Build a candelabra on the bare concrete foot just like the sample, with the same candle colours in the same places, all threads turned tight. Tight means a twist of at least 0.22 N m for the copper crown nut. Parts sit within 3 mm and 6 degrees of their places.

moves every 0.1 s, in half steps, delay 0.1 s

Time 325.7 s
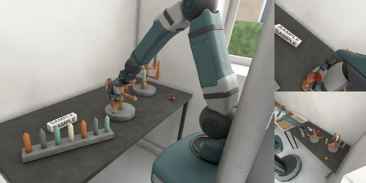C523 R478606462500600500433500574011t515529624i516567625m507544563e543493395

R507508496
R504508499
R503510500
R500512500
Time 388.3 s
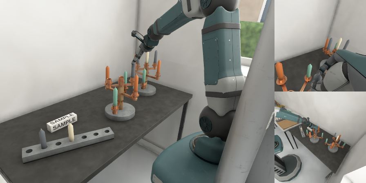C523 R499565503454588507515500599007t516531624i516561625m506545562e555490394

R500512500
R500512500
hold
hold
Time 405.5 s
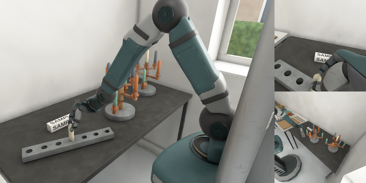C523 R436617418461588474444500583008t515529624i515562625m506543574e522501389

Rt501511497i502490497m500500497
Rm500500497
Rm500500497
Rm500500497
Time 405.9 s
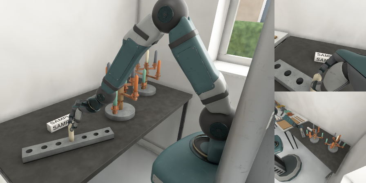C523 R436617418461588474444500583007t515530624i516561625m506544570e522501389

hold
R501482501m500500497
R501450501
R505420509500502500500m500500497
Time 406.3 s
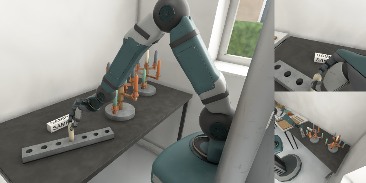C523 R436615419461588474444500583007t515530624i516561625m506544566e523500389

R514406522500506500500
R521400532500508500500
R523400538500508500500m500501499
R525400540500510500500
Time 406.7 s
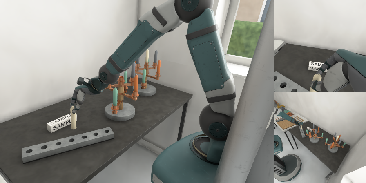C523 R440595423460588475448500585007t515530624i516561625m506544564e535493385

R523402541500510500500
R523402541500510500500
R523402541500510500500
R525404542500510500500
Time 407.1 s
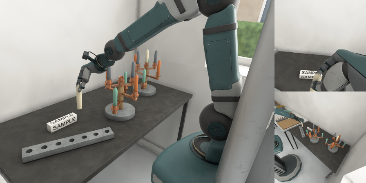C523 R444575432458588478454500589008t515530624i516561625m506545563e548488380

R529406547501510499500
R534416556501512499500
R542428567500516500500
R547448579500520500500
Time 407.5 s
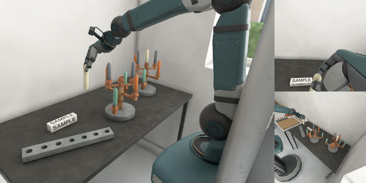C523 R450558440457588482460500592008t515530624i516561625m506545563e556487377

R552468588500522500500
R555486594500522500500
R559498595500522500500
R559504595501522499500
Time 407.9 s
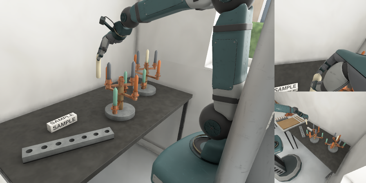C523 R461550460454588489477500597008t515530624i516561625m506545563e557487378

R559510595501520499500
R557516594501520499500
R558520591500520500500
R552520585500518500500
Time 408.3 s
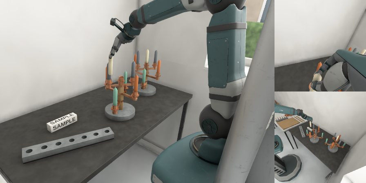C523 R472552479453588495491500600008t515530624i516561625m506545563e555488383

R546522575500516500500
R539520562503512500500t502511497
R533516548503510500500
R524508532
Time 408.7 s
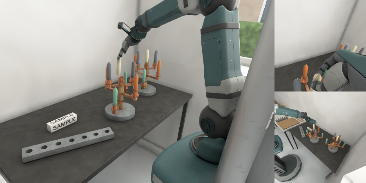C523 R481557494453588501501500600008t516530624i516561625m506545563e553489391

R512504516
R504502504500502500500
hold
hold
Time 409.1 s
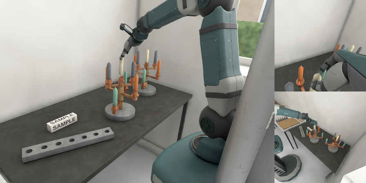C523 R483557497453588502504500600008t516530624i516561625m506545563e552490393

R501502499
R502506496500498497500
R500508494500496497500
R499510496
R497510497499498499500
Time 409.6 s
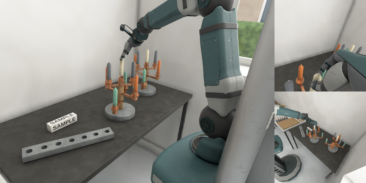C523 R483559496454589501502500600008t516530624i516561625m506545563e552490393

R500512497
R501512499
R500512500
R500512500
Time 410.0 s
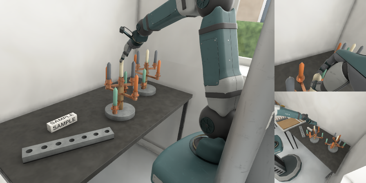C523 R483561496455589500502500600008t516530624i516561625m506545563e552490393

R500512500
R500510500
R501510501
R500512503
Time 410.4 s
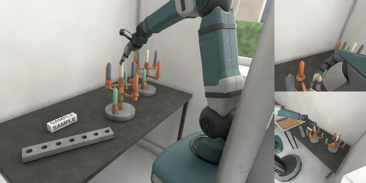C523 R483563496455589500502500600008t516530624i516561625m506545563e552490394

R501512501
R500510500
hold
hold
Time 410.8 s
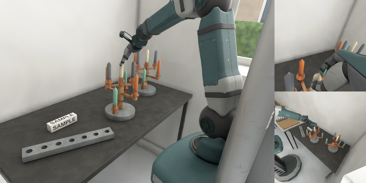C523 R483566496455589501502500600008t516530624i516561625m506545563e551491395

hold
Rt501506498i500494498
R500498500t500501500i500499500
Rt500498500i500502500
R500496500t500496500i501504500
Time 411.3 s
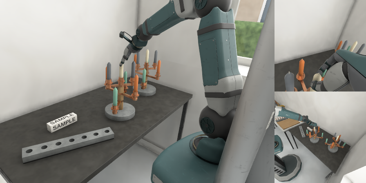C523 R483566496455589501502500600008t516530624i516562625m506545563e551491395

R500494500t500492500i500508500m500500502
R500488500t500480500i500521500m500499506
R501466499t499478500i499523500m500498507
R506444492m500499507
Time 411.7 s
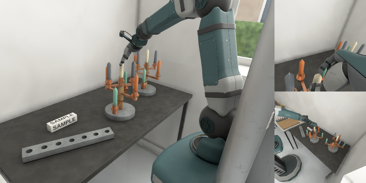C523 R483565496455589500502500600022t516521624i516572625m506544565e551491394

R522440467i499508500m500500505
R540450443500500500500t500497500m500501504
R546460432
R545466433
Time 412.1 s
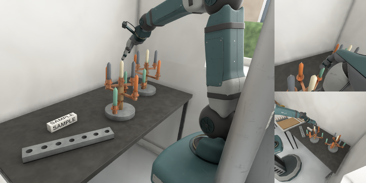C523 R487554490455589501502500600047t515504624i515589625m506543573e557488386

R537472442
R532476449499500499500
R526480460
R519484470
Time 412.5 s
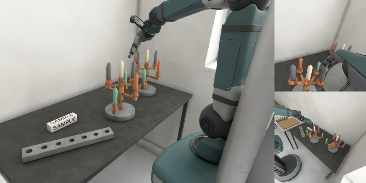C523 R496547477455589501502500600048t515504624i515589625m506544574e565486372

R509492484
R503498495
hold
hold
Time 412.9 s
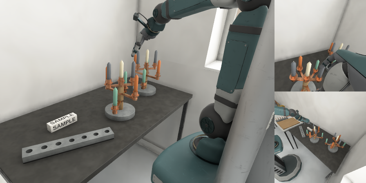C523 R498545473455589501502500600048t515504624i515589625m506544574e567486367

hold
hold
hold
hold
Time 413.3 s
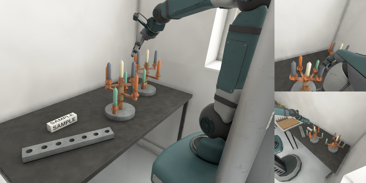C523 R498545473455589501502500600048t515504624i515589625m506544574e567486367

hold
hold
hold
hold
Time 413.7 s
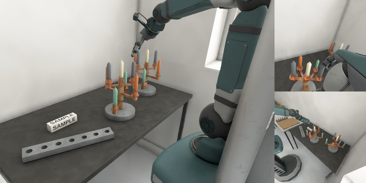C523 R498545473455589501502500600048t515504624i515589625m506544574e567486367

done
